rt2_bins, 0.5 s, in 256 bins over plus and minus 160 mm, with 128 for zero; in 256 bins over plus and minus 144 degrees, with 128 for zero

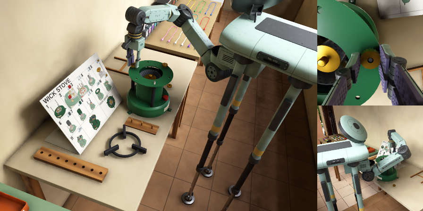R 574 281 242, 0 0 -100, 100 5 0, 27. Base. Camera -123 1125 959, 39 -63 -67, -80 -60 10

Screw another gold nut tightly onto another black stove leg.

0 127 128 128 128 127 75 254 128 128 128
